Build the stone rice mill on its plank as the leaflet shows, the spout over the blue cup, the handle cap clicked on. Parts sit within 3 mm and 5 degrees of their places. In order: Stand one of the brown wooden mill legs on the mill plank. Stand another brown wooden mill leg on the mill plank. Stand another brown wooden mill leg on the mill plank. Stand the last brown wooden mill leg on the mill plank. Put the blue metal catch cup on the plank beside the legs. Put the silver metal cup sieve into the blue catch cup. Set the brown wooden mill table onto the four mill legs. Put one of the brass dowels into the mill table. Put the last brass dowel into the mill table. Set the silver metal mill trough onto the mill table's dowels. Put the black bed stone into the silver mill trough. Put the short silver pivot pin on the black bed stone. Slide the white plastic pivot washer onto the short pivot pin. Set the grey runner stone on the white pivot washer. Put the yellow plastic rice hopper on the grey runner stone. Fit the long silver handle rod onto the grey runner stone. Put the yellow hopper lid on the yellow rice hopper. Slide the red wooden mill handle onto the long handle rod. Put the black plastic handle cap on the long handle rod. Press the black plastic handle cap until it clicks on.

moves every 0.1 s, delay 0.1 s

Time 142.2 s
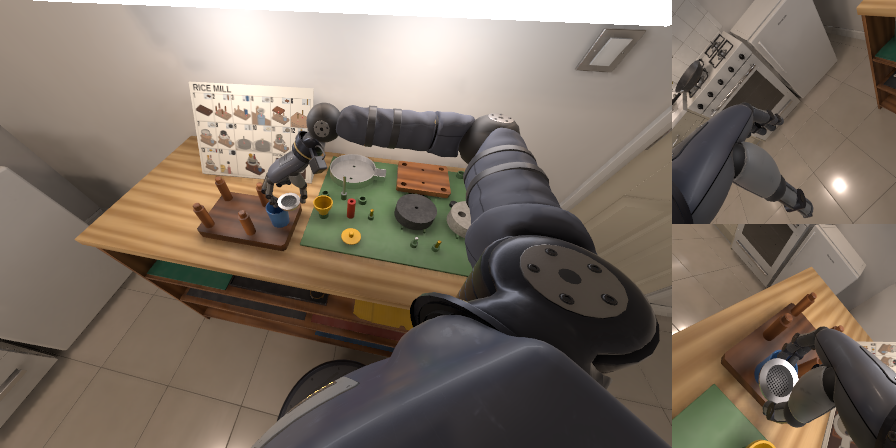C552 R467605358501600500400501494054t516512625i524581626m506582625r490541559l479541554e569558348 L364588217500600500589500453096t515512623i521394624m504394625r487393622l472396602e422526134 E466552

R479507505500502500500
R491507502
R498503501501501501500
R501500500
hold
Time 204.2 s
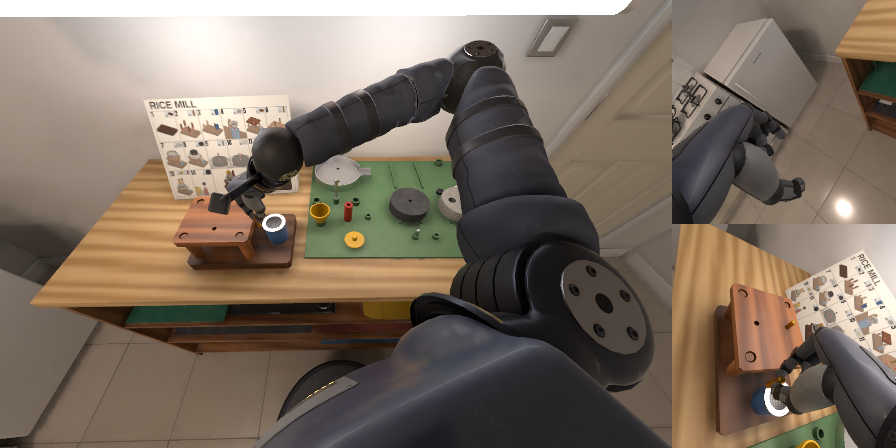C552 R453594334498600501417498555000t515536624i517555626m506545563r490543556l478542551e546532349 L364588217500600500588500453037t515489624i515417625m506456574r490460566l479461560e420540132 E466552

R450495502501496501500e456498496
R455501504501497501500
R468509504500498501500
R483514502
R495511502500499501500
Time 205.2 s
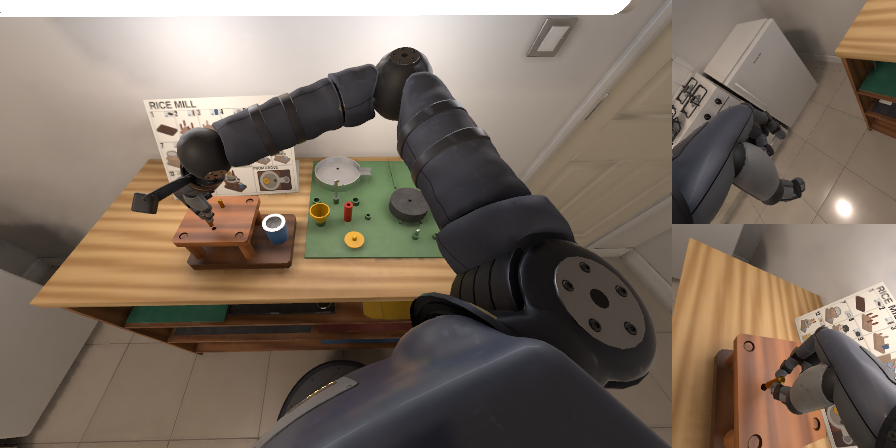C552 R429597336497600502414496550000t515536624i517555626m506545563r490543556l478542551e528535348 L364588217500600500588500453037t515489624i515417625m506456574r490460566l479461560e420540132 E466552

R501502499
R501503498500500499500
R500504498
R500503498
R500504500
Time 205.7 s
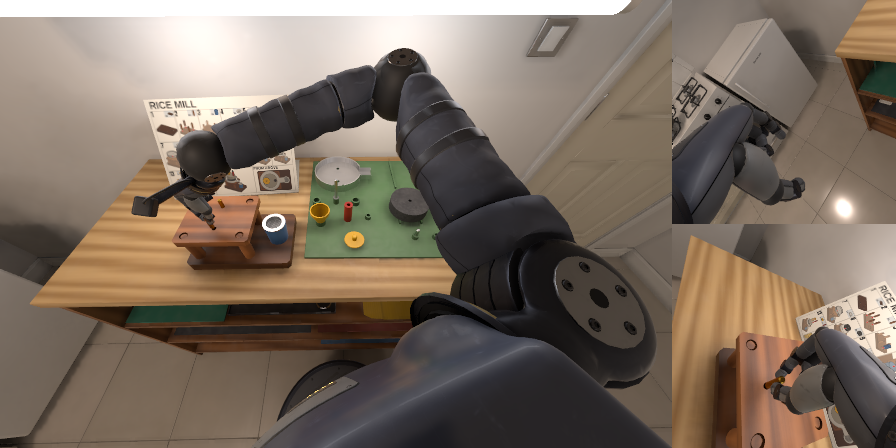C552 R429598335498600502414497550000t515536624i517555626m506545563r490543556l478542551e527535347 L364588217500600500588500453037t515489624i515417625m506456574r490460566l479461560e420540132 E466552

R500505502t503512496
R500505503
R500504501
R500504499
R500505499
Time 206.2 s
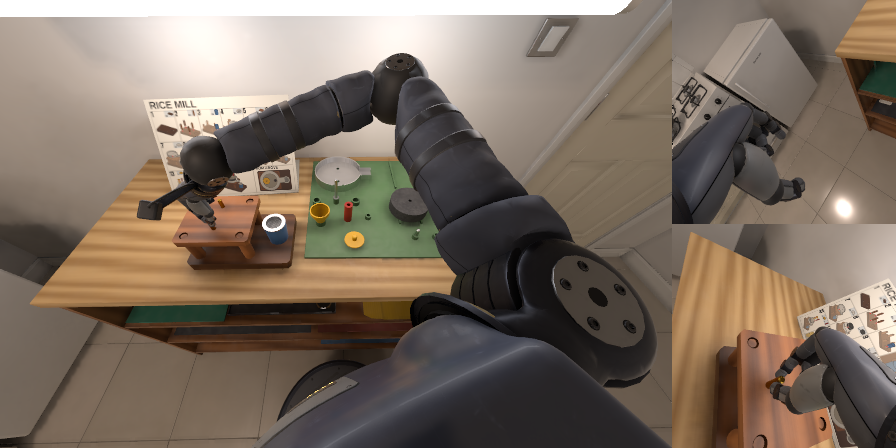C552 R429600335498600502414497550000t516536624i517555626m506545563r490543556l478542551e527537348 L364588217500600500588500453037t515489624i515417625m506456574r490460566l479461560e420540132 E466552

R500505500
R500505500
R500504500
R500504500
R500503500
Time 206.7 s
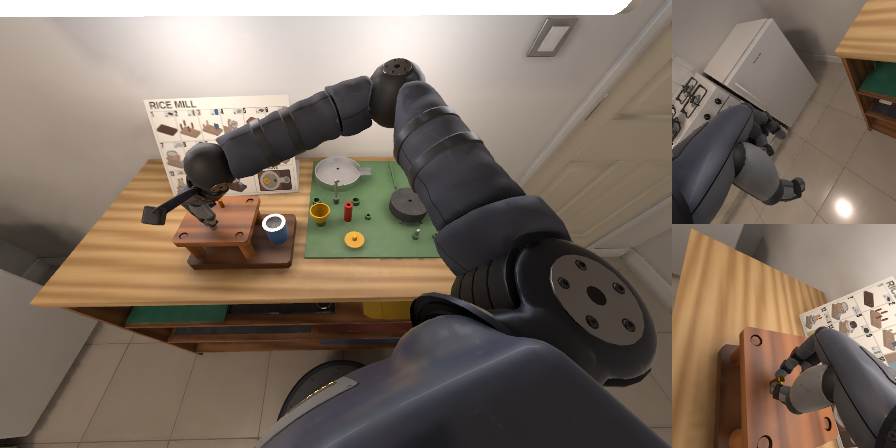C552 R429603335498600502414497550000t516536624i517555626m506545563r490543556l478542551e527538348 L364588217500600500588500453037t515489624i515417625m506456574r490460566l479461560e420540132 E466552

hold
hold
R500500500
hold
hold
hold
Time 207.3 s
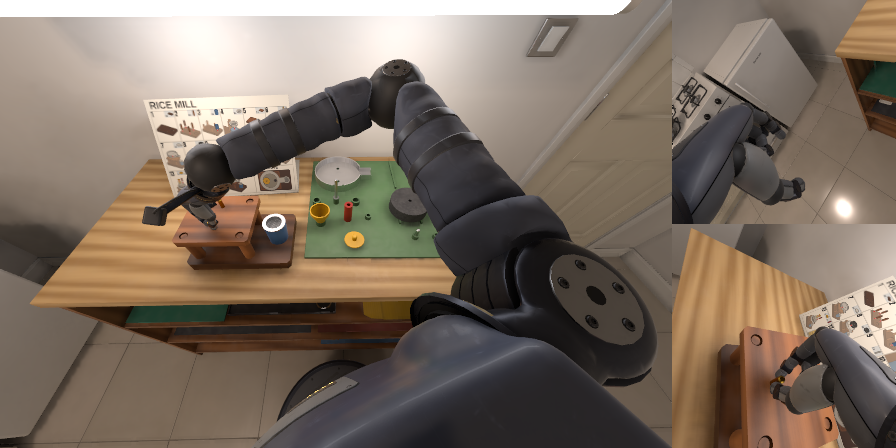C552 R429603335498600502414497550000t516536624i517555626m506545563r490543556l478542551e527538348 L364588217500600500588500453037t515489624i515417625m506456574r490460566l479461560e420540132 E466552

hold
Rt501506498i501494498
Rt500499500i500499500
Rt500498500i500501500
Rt500498500i500503500
Rt500497500i499504500
Rt500494500i499509499m500500502r500499502l500499501
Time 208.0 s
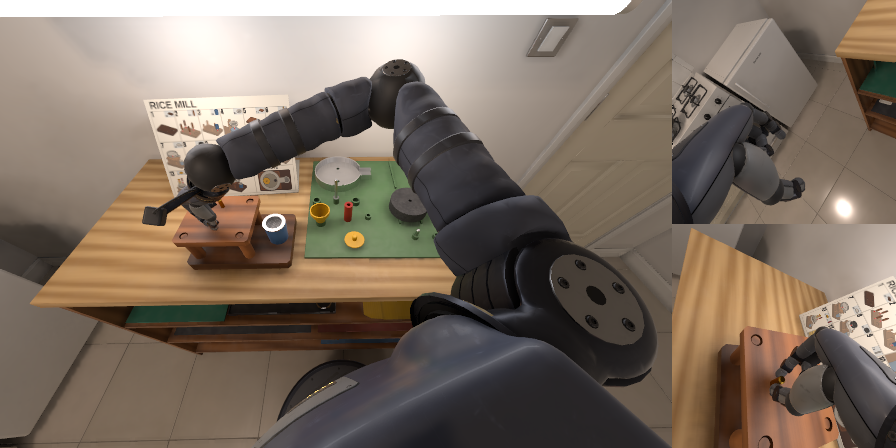C552 R429603335498600502414497550004t516533624i517559626m506545563r490543556l478542551e527538348 L364588217500600500588500453037t515489624i515417625m506456574r490460566l479461560e420540132 E466552

Rt500495500i499507499m500498506r500496504l501497503
Rt499497500m500499504r500499505l501498505
Ri499501500m500499507r500499503
Rr500501504l500500502
R500497500m500500505r500500503l500500502
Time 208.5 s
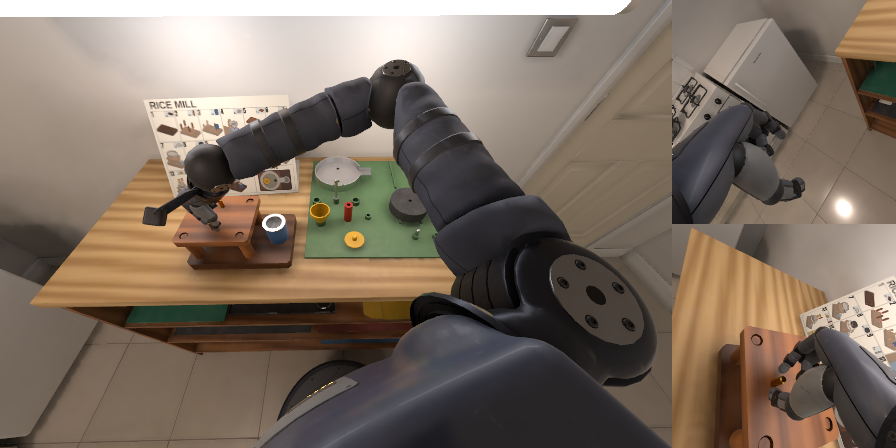C552 R429603335498600502414497550011t515528624i515566625m506543570r490541561l479539556e527538348 L364588217500600500588500453037t515489624i515417625m506456574r490460566l479461560e420540132 E466552

R500490500r500501503
R501486500m500500502r500500502l501500502
R501486500
R500490500r500499501l500500502
R500495500r500499501
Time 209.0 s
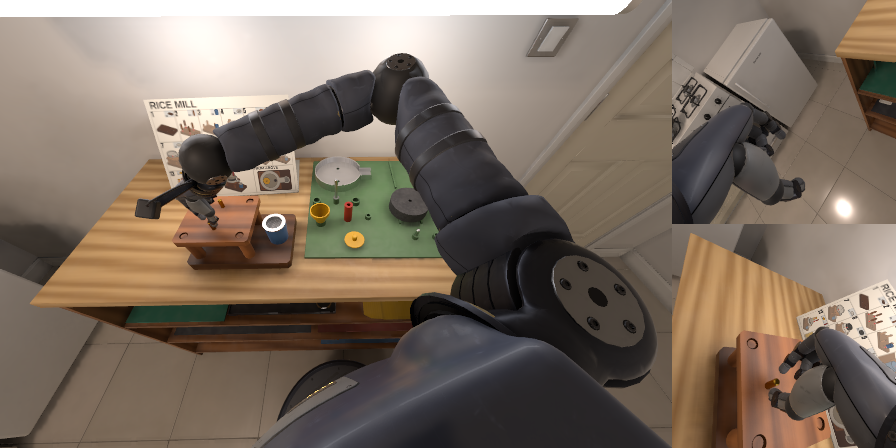C552 R429598335498600502414497550011t515528624i515565625m506543574r490541565l479539558e527536348 L364588217500600500588500453037t515489624i515417625m506456574r490460566l479461560e420540132 E466552

Rl500500501
Rr500499501
Rr500500501
Rt500499501i500502501m500500501
Rt500491502i500511502m499500509
Rt500477502i504526502m498514535
Rt500467499i507533499m498543547
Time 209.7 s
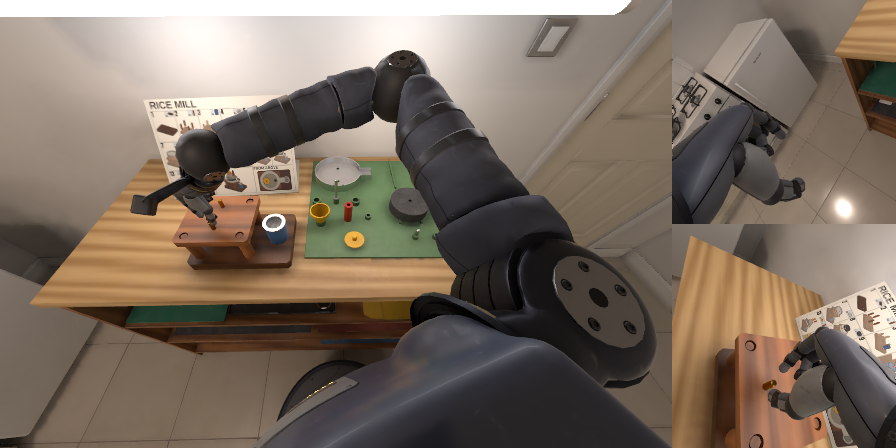C552 R429597335498600502414497550020t515523626i515573627m506543580r490540566l479539560e528535348 L364588217500600500588500453037t515489624i515417625m506456574r490460566l479461560e420540132 E466552

Rt500470497i505525497m500555538
Rt500481497i505515497m502546516
Rm502525502
Rm501511499
hold
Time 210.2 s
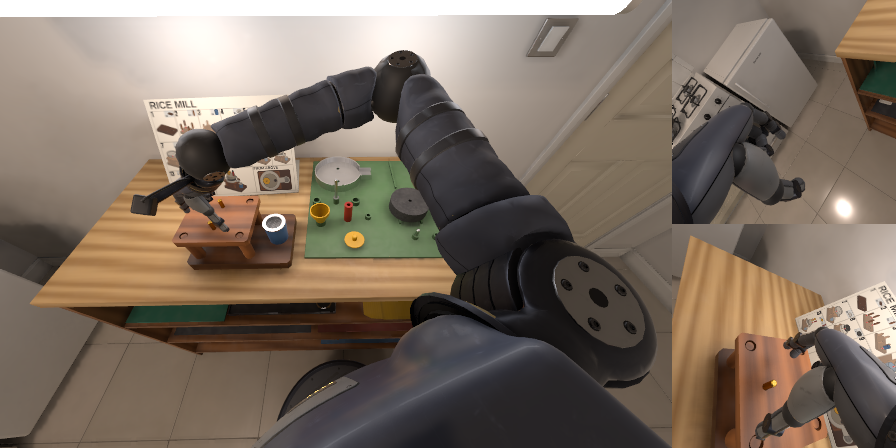C552 R429597335498600502414497550096t515488623i523606624m506603626r490540566l479539560e528536348 L364588217500600500588500453037t515489624i515417625m506456574r490460566l479461560e420540132 E466552

hold
R504498506499505500500t500512501i500490501m500492500
R508497512498510499500t500516501i500488501m500487500
R512495517497513500500t500514500i500487500m500488500
R515494520496516500500t500512500i500488500m500488500e510495501
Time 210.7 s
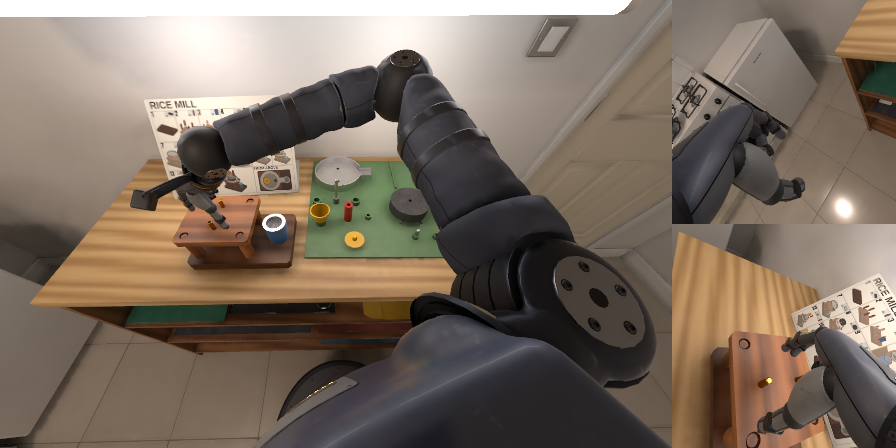C552 R431596338498600500419498558080t515501624i523595625m506596625r490540566l479539560e530535348 L364588217500600500588500453037t515489624i515417625m506456574r490460566l479461560e420540132 E466552

R516494523495518500500t500514500i500487500m500488500e512493501
R516494523495518500500t500514500i500487500m500488500e511495501
R516493523496518501500t500512500i500488500m500488500
R516494523496518501500t500509500i500488500m500488500
R516495523496518501500t500508500i500489500m500488500
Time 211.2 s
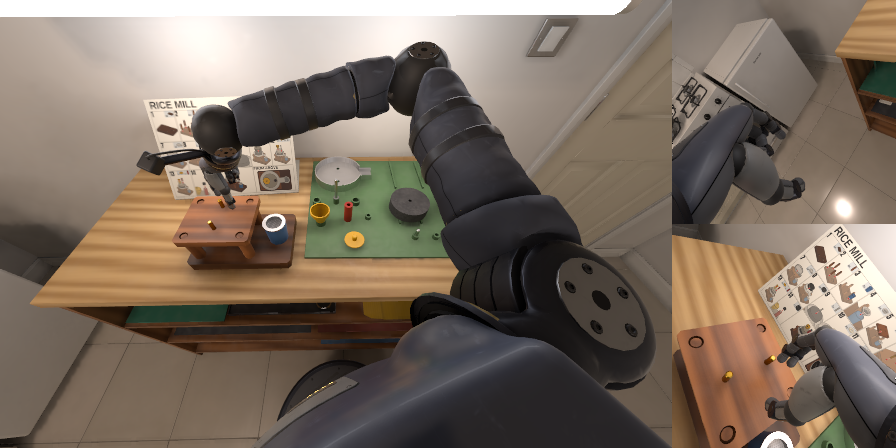C552 R440593350496600493442503581042t515519624i523575625m506577625r490540566l479539560e536533349 L364588217500600500588500453037t515489624i515417625m506456574r490460566l479461560e420540132 E466552

R516495523496518502500t500507500i500495500m500495500
R516497523496518502500t500502500i500497500m500495500
R516500522496518502500t500499500i501500500m500499500
R516504521496517502500t501506499i500495499m500496499r500500499l500500499
R514508519497516502500t500502500i500499500m500499500r500500499l501500500e508503501
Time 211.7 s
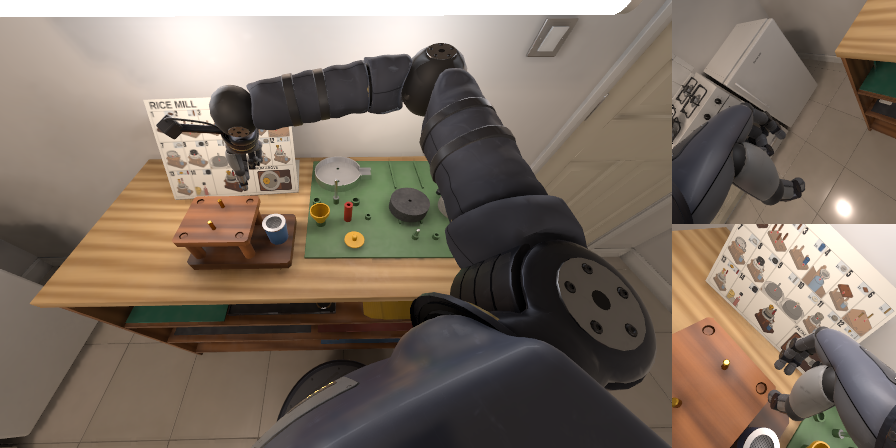C552 R448592362488599488471509595027t515525624i524567625m506568625r490540566l479539559e542535350 L364588217500600500588500453037t515489624i515417625m506456574r490460566l479461560e420540132 E466552

R510512514498513502500t501507499i499497499m500496499l500500499e504504501
R506514508499509502500t500498500i500501500m500501500r500500501l500500501e502505501
R503510503m500500501
R501504500500501500500t499497501m500501501
Ri500501501
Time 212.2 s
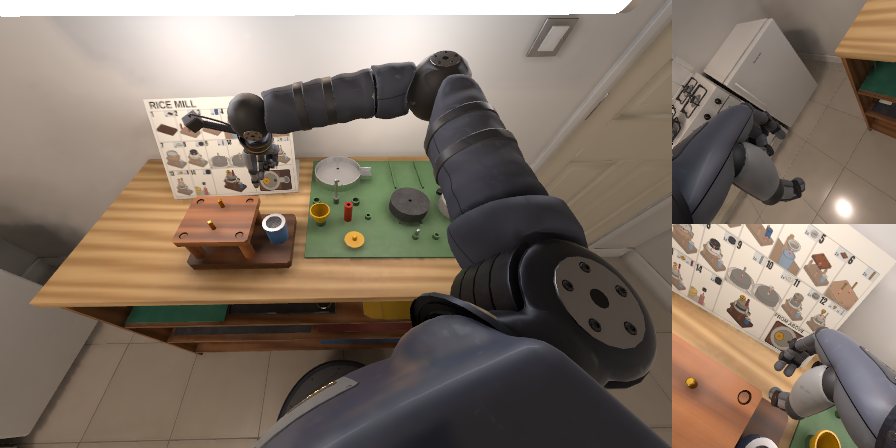C552 R452597367483598487488511599024t515527624i524566625m506566625r490540566l478539560e544536350 L364588217500600500588500453037t515489624i515417625m506456574r490460566l479461560e420540132 E466552

hold
B500500499
B500500490
B500500473
R501500501 B500500455
R502500502 L501499503 B500500443
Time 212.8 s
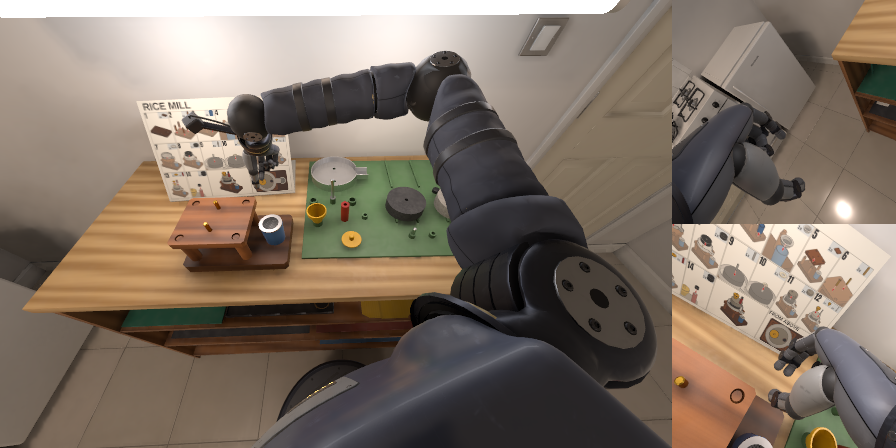C552 R452597367484598487488511599024t515527625i523566626m506566625r490540566l478539560e546536350 L364588217500600500588500453037t515489624i515417625m506456574r490460566l479461560e418540134 E466552

B500500437
B500500438
B500500446
B500500461
B500500479
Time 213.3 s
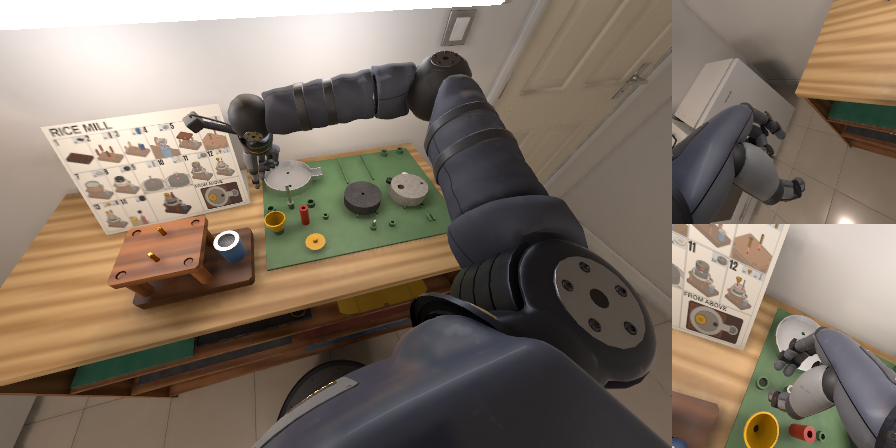C552 R452597367483598487488511599024t515527625i523566626m506566625r490540566l478539560e545536349 L364587217500600500588500453037t515489624i515417625m506456574r490460566l479461560e418540133 E466552

R499500499 L500500498
R498500499
hold
hold
R501500500 L500500500
